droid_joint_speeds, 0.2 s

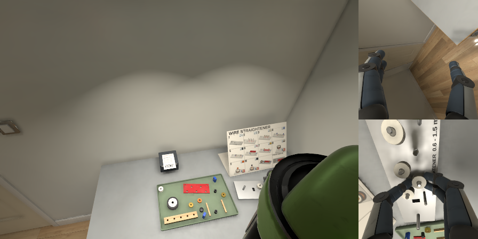R joints 75 20 59 34 -54 122, 273 -735 836, 0 0 -100, -86 51 0, 21, tips 0 -19 145, 12 19 146, -12 18 146. L joints 10 -25 138 0 -105 0, 401 276 1037, 73 13 -67, -66 -12 -74, 126, tips 0 75 145, 12 -74 147, -12 -74 147. Torso joints 755. Base. Camera 105 -45 1771, 67 -39 -63, -51 -86 0

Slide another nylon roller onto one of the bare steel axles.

[0.00, 0.01, -0.02, 0.00, 0.01, -0.01, 0.82, 0.000, -0.049, 0.012, 0.000, 0.041, 0.008, 0.000, 0.049, 0.013, 0.00, 0.00, 0.00, 0.00, 0.00, 0.00, 0.00, 0.000, 0.000, 0.000, 0.000, 0.000, 0.000, 0.000, 0.000, 0.000, 0.000, 0.000, 0.000, 0.00]
